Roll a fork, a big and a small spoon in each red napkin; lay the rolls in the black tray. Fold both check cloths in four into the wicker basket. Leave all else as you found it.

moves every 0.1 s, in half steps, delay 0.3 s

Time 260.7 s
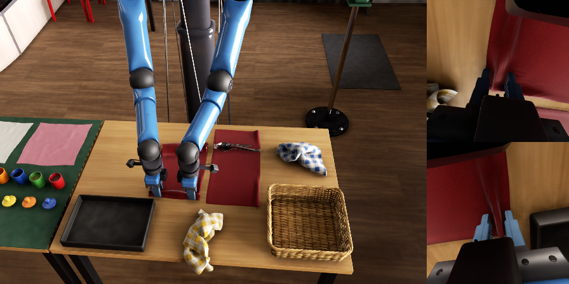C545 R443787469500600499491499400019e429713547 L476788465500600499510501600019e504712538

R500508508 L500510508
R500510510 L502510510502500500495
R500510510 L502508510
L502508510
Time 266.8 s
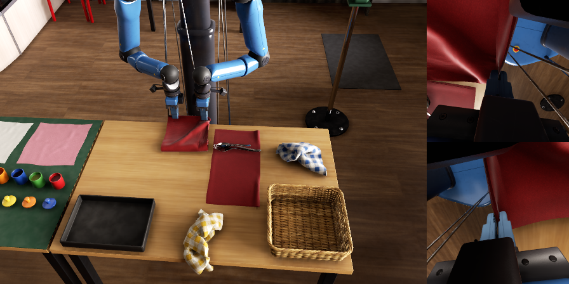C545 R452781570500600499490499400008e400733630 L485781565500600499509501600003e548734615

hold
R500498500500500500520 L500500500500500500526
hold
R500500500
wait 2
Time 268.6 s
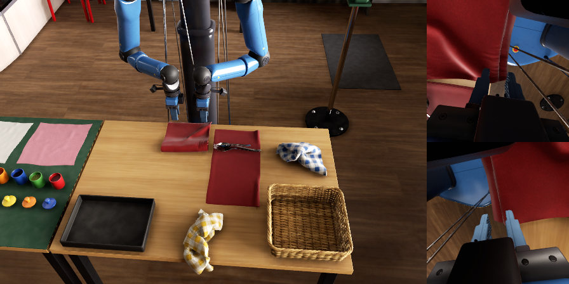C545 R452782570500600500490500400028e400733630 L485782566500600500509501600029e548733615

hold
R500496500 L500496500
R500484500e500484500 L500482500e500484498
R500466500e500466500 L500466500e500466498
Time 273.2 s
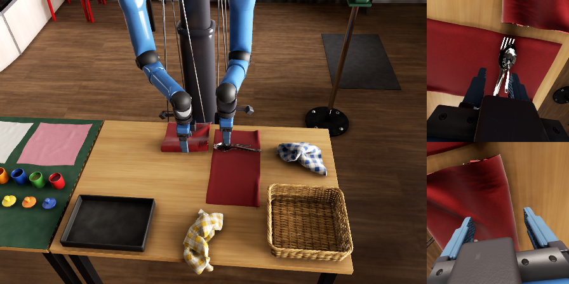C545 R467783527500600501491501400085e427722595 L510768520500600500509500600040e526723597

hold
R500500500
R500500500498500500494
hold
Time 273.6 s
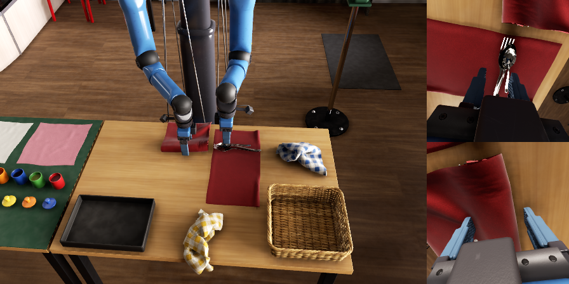C545 R467786527500600501491501400085e427722595 L510768520500600500509500600040e526723597

hold
hold
hold
R500500500500500500494
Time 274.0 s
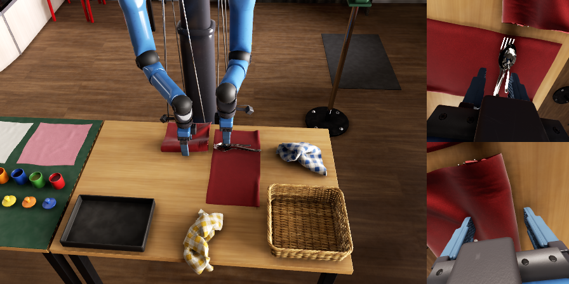C545 R467786527500600500491500400085e427722595 L510768520500600500509500600040e526723597

hold
R500498500500500500494
hold
hold
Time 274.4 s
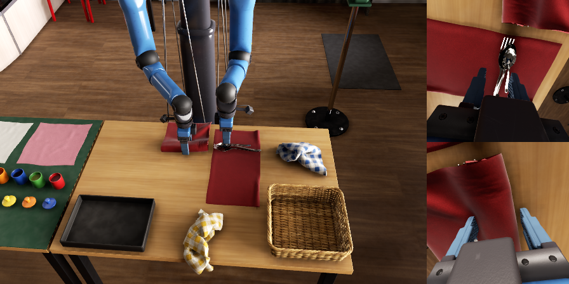C545 R467786527500600500491500400073e427722595 L510768520500600500509500600040e526723597

R500500500500500500494
hold
R500500500500500500494
hold
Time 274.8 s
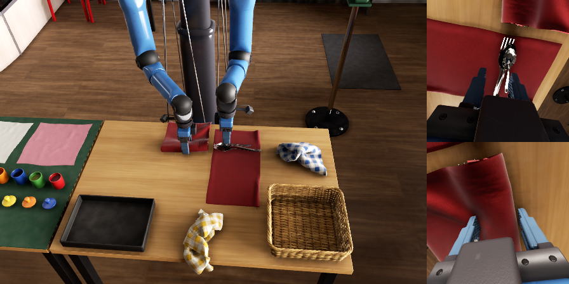C545 R467786527500600500491500400067e427722595 L510768520500600500509500600040e526723597

R500500500500502500494
hold
R500500500500500500497
hold
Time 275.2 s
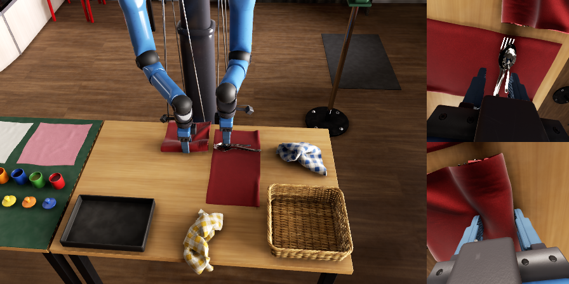C545 R467786527500600500491500400049e427722595 L510768520500600500509500600040e526723597

hold
R500498500500500500494
hold
R500500500500500500494
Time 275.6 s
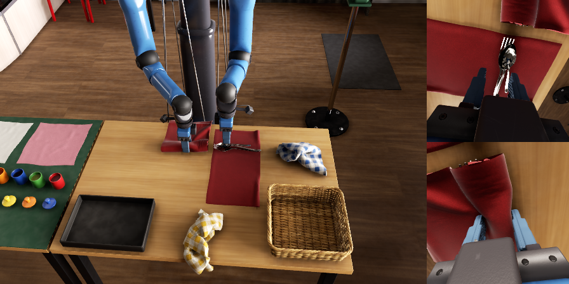C545 R467786527500600500491500400046e427722595 L510768520500600500509500600040e526723597

hold
R500500500500500500494
hold
hold
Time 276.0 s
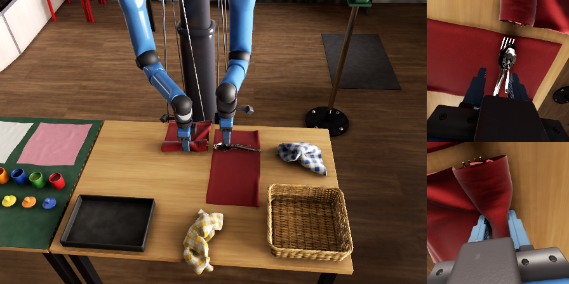C545 R467786527500600500491500400034e427722595 L510768520500600500509500600040e526723597

hold
hold
hold
hold
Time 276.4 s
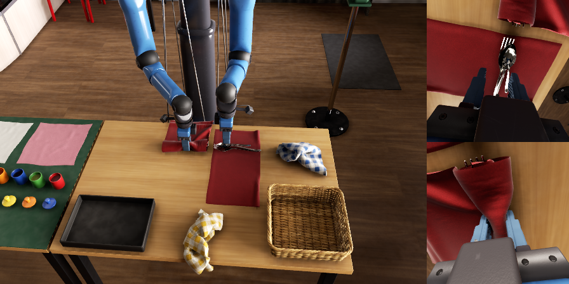C545 R467786527500600500491500400029e427722595 L510768520500600500509500600040e526723597

hold
hold
hold
hold
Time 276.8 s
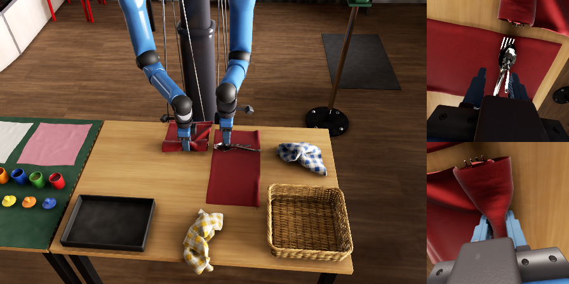C545 R467786527500600500491500400029e427722595 L510768520500600500509500600040e526723597

hold
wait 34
R500500500500500500494
hold
hold
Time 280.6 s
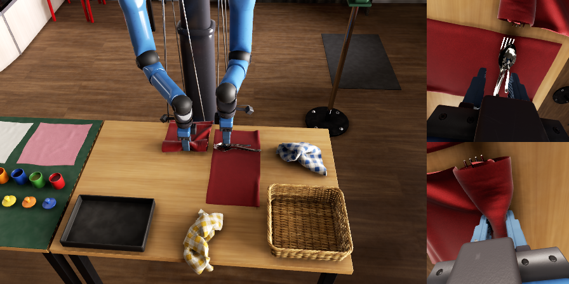C545 R467786527500600500491500400029e427722595 L510768520500600500509500600040e526723597

R500500500500500500494
hold
R500500500500500500494
hold
R500502500500500500496
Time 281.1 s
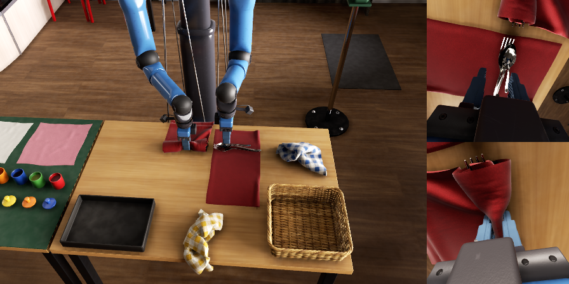C545 R467786527500600500491500400018e427722595 L510768520500600500509500600040e526723597

hold
hold
R498502500500500500496
R498502500500500500496
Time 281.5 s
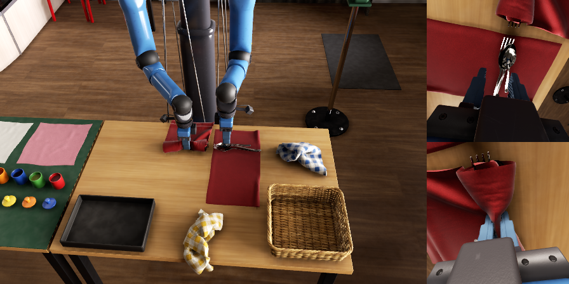C545 R467786527500600500491500400013e427722595 L510768520500600500509500600040e526723597

R500502500500500500504
hold
hold
hold
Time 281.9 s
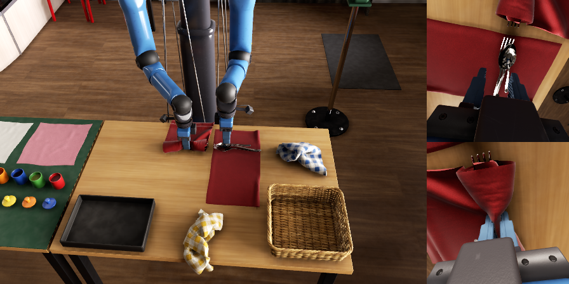C545 R467786527500600500491500400012e427722595 L510768520500600500509500600040e526723597

L500500500
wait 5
R500494502e500490500 L500490500e500490500
R500478502e500474500 L500474500e500474500
R500462500e500462500 L500462500e500462500
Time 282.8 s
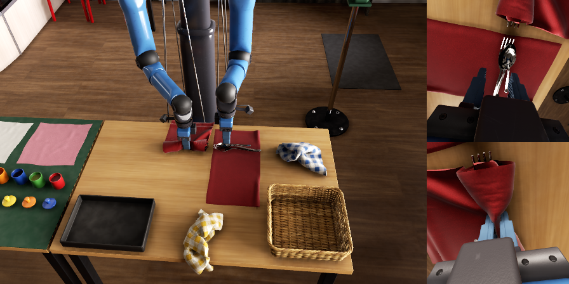C545 R467786527500600500491500400012e427722595 L510768520500600500509500600040e526723597

R500454500500500500504e500458500 L500458500e500458500
R500458500e500458500 L500460502e500458500
R500470500e500468500 L500472502e500468500
L500490500
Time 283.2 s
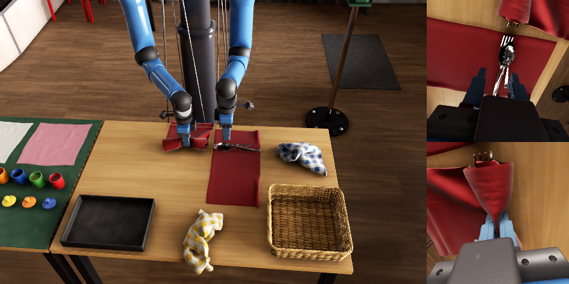C545 R467780527500600500491500400011e427717595 L510761519500600500509500600040e526718597

hold
hold
hold
hold
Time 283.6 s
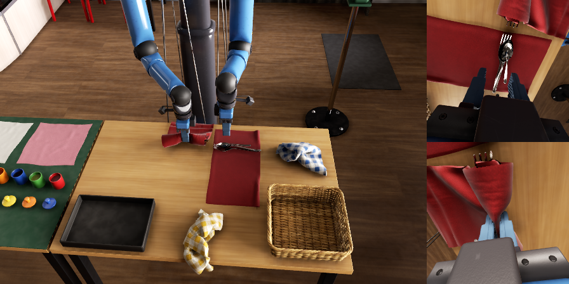C545 R467775527500600500491500400011e427710595 L510757520500600500509500600040e526712597

hold
hold
R499486496
R498474492
R499460488
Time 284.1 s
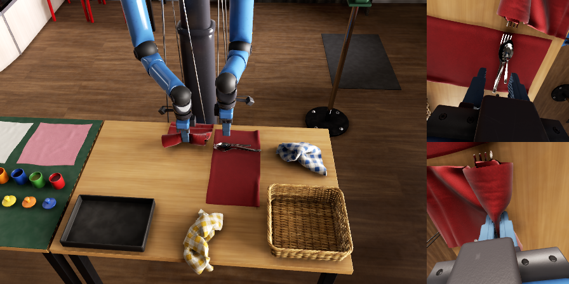C545 R467775527500600500491500400011e427710595 L510757520500600500509500600040e526712597

R498450484
R497448480
R498450476
R497452470
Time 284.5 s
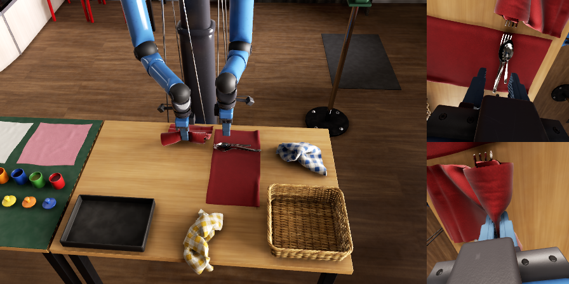C545 R467770525500600500491500400011e427710594 L510757520500600500509500600040e526712597

R497456464500502500500
R498462459
R498464457
R496466456
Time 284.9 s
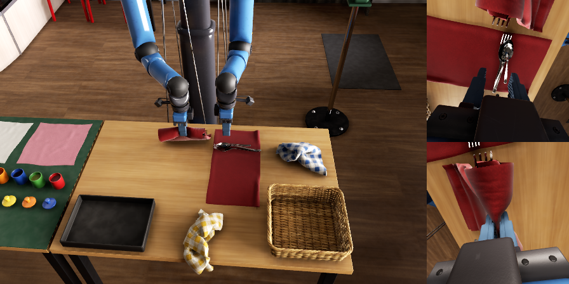C545 R466758519500600500491500400011e430709588 L510757520500600500509500600040e526712597

R497470453
R497472451
R496474450
R496478450
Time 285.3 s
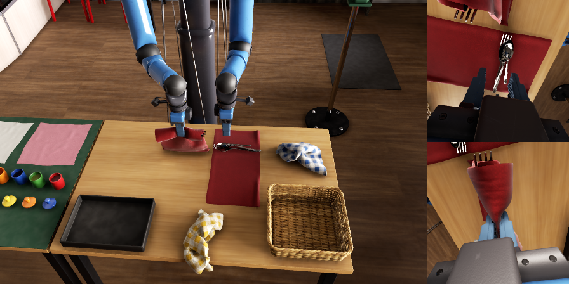C545 R465750509500600500490500401011e432706579 L510757520500600500509500600040e526712597

R496480448
R496484448
R495486446
R497490445
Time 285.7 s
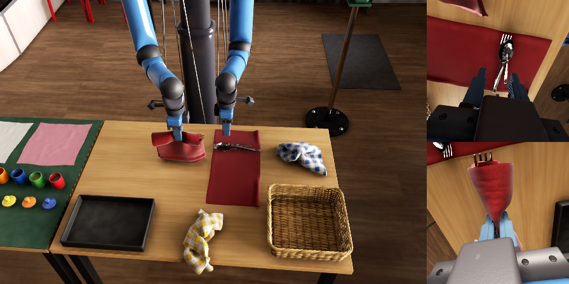C545 R464746499500600500490500400011e434702571 L510757520500600500509500600040e526712597

R498490447
R497492453
R497494462
R497494472
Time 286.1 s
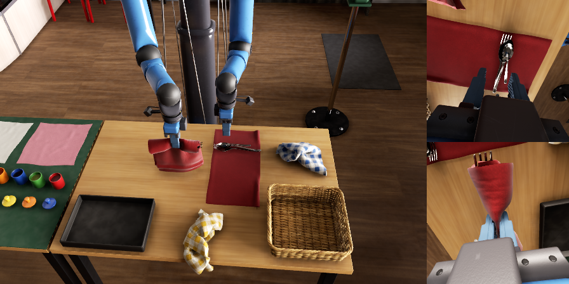C545 R463743485500600501490501401011e437695558 L510757520500600500509500600040e526712597

R498496482
R500496492
R500498498
hold
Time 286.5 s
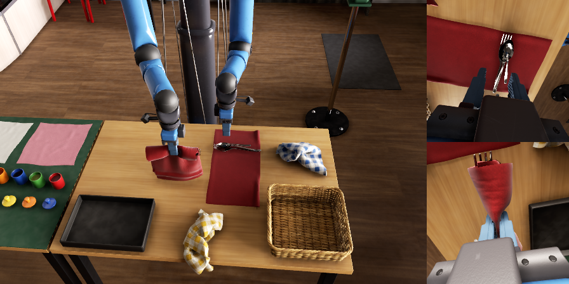C545 R462742478500600500490500400011e437691553 L510757519500600500509500600040e526712597

hold
hold
hold
hold
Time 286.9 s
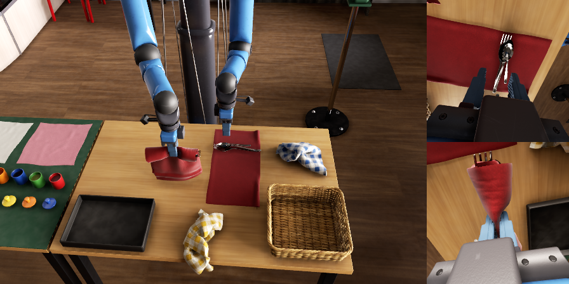C545 R462742477500600500490500401011e437690552 L510757520500600500509500600040e526712597

hold
hold
hold
hold
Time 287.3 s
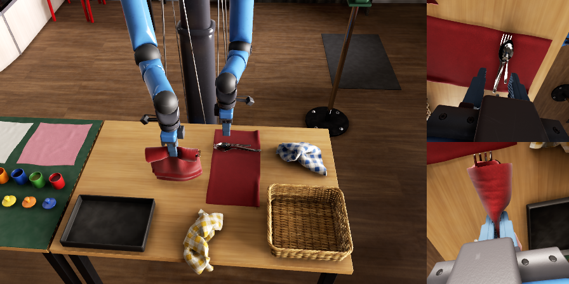C545 R462742477500600500490500400011e437690552 L510757520500600500509500600040e526712597

hold
hold
hold
hold
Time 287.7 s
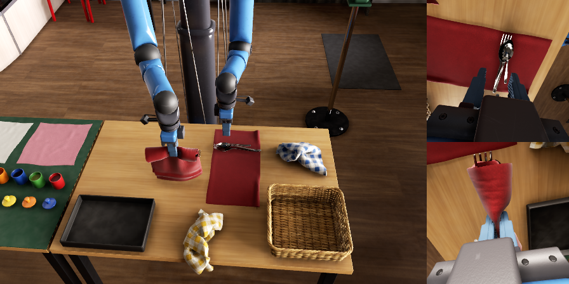C545 R462742477500600500490500400011e437690552 L510757520500600500509500600040e526712597

hold
hold
hold
hold
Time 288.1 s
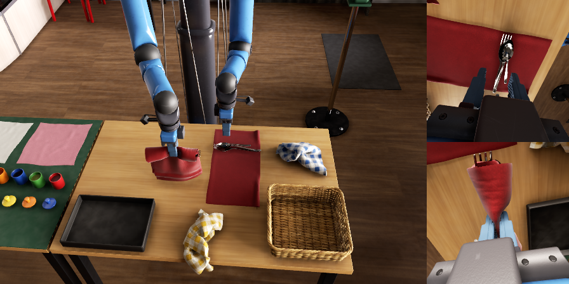C545 R462742477500600500490500400011e437690552 L510757520500600500509500600040e526712597

hold
hold
hold
hold
hold
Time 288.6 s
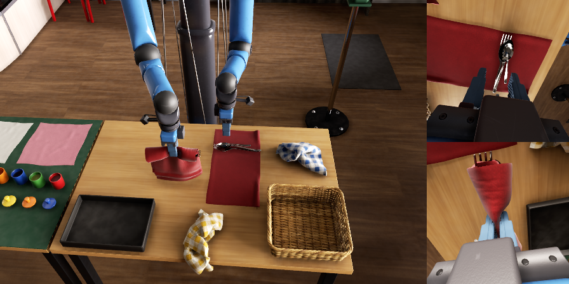C545 R462742477500600500490500400011e437690552 L510757520500600500509500600040e526712597

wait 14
R500500500492500500500
R500504500484500502500
R500506500478500501500
R500506500471500501500
R500508502467500502500
R501510504468500504500
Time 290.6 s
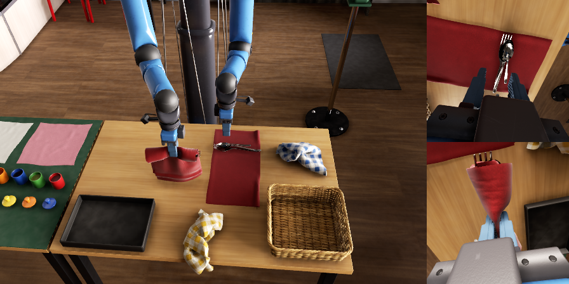C545 R462742476499600492490492401011e437694557 L510757519500600500509500600040e526712597

R500516510470500503500
R502522518474500502500
R502526526484500500504
R502530533496500499504
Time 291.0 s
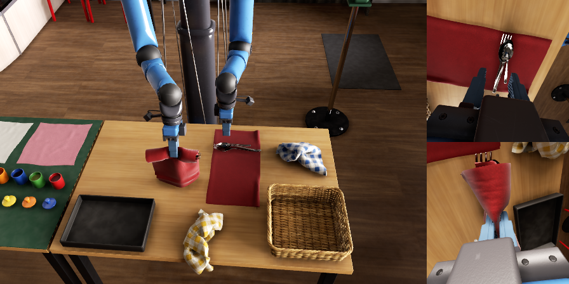C545 R462745477497595469491469406010e434702570 L510757520500600500509500600040e526712597

R502530533
R502532534504500501500
R503534536506500501504
R504534534508500498500
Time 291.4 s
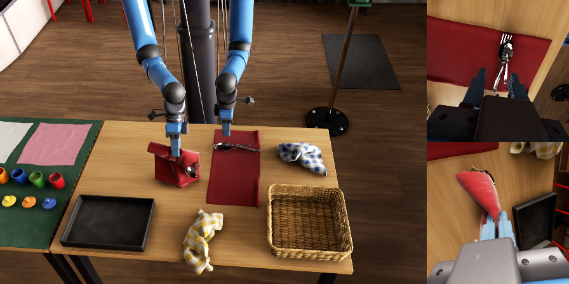C545 R463750482496591460491459409008e432705578 L510757520500600500509500600040e526712597

R502532534510500498500
R503532536510500500500
R503534536508500500500
R503534536508500500500
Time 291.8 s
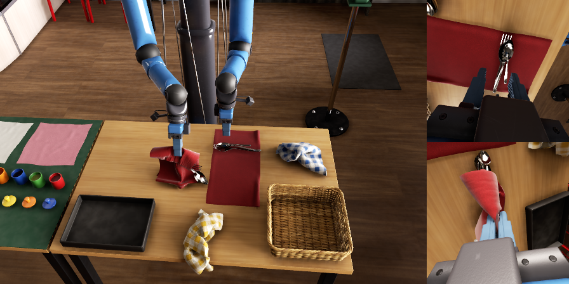C545 R464759491497593464491464407008e431708584 L510757520500600500509500600040e526712597

R502532534510498500500
R504532534512498499500
R503534536514500499500
R502534534514500499500
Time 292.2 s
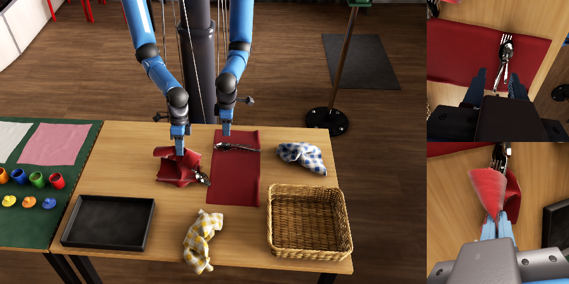C545 R464766499497596471491471405008e430708587 L510757520500600500509500600040e526712597

R502534534514500499500
R502534534514500499500
R503534536516500498500
R503532536516500498500
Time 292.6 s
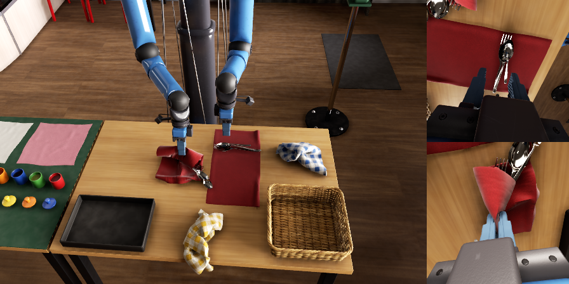C545 R465773505498598480491480403008e429709588 L510757520500600500509500600040e526712597

R502528533514500499500
R503522528514500499500
R503514522512500499500
R500510516508500500500
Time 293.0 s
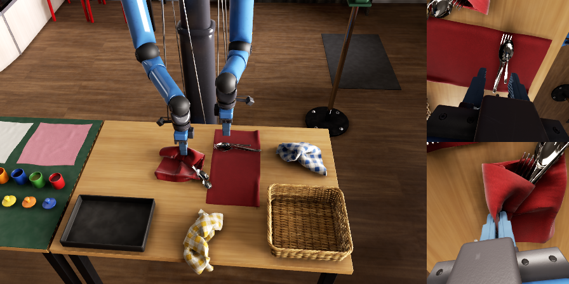C545 R466781513499600491491491401008e429709588 L510757520500600500509500600040e526712597

hold
hold
hold
hold
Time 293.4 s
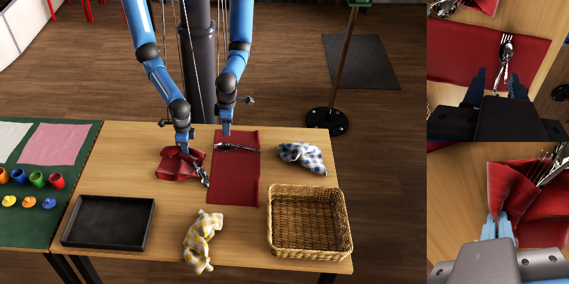C545 R466784518500600499491499400008e430709587 L510757520500600500509500600040e526712597

hold
hold
hold
hold
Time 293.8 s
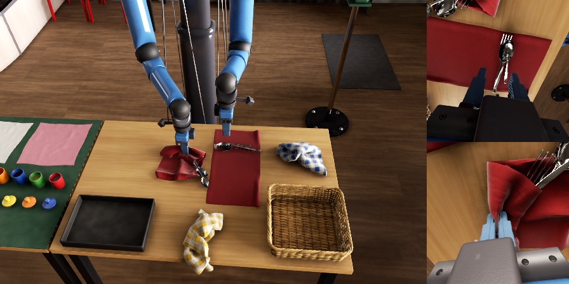C545 R466784518500600499491499400008e430709587 L510757520500600500509500600040e526712597

hold
hold
hold
hold
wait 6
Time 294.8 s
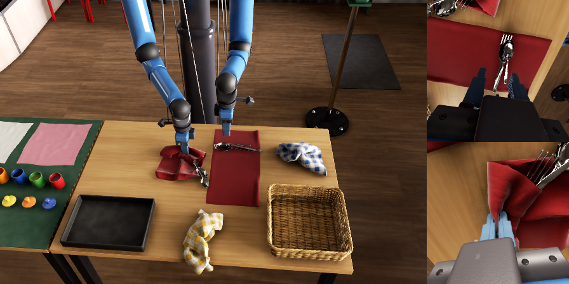C545 R466784518500600499491499400008e430709587 L510757520500600500509500600040e526712597

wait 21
R499502502500500500534
hold
hold
hold
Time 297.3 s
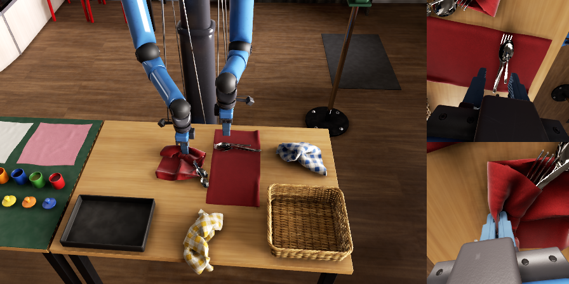C545 R466784518500600499490499400008e430709587 L510757520500600500509500600040e526712597

hold
hold
hold
hold
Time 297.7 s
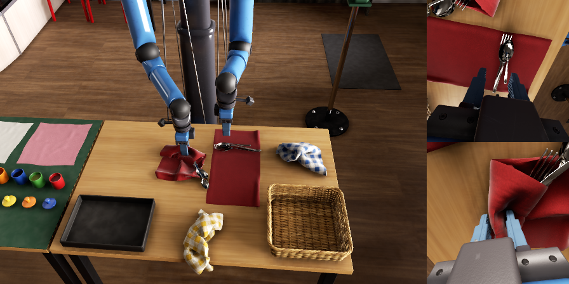C545 R466784518500600499490499400036e430709588 L510757520500600500509500600040e526712597

R500492500 L498500490500506500500
R500480500502500500503 L495502479500514500500
R500466498 L492504467500522500500
R499456496500500500504 L492504459500528500503
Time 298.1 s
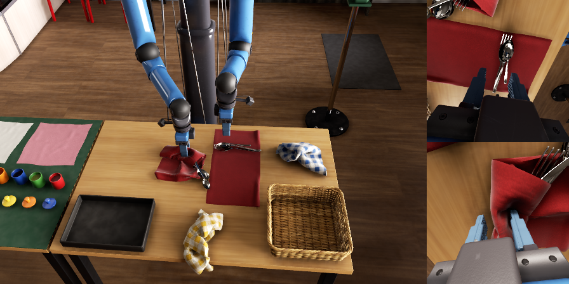C545 R466784518500600499490499400042e430709588 L510757520500600500509500600040e526712597

R496454491 L492504457500530500500
R490458484 L492504457500530500504
R482470476 L490504457500530500500
R476484467 L489506455500530500500
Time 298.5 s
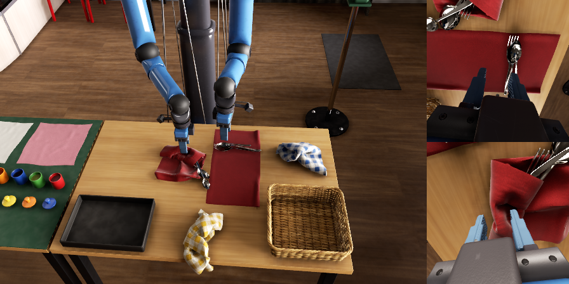C545 R466778518500600500490500400042e429709589 L508757513500600500525500597040e525711590

R473494463 L491506455500530500500
R472500461 L491504455498530500503
R472502459 L490506457498530500500
R472500461500500500497 L486510458500530500500
